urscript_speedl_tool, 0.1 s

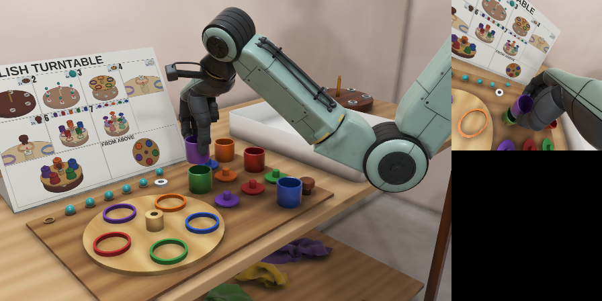R -59 326 841, -1 100 1, -36 -1 93, 43, tips 19 25 149, 31 88 150, 7 87 150, -14 51 67. Base. Camera 1245, 0 38 92, 100 1 0

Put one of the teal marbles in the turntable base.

speedl(in_tool([-0.087, -0.207, 0.034, 0.02, 0.01, -0.07]), a=5)
rq_move(193)
set_thumb([0.000, 0.000, 0.000])
set_index([0.000, 0.000, 0.000])
set_middle([0.000, 0.000, 0.000])
set_ring([0.000, 0.000, 0.000])
set_base([0.000, 0.000, 0.00])
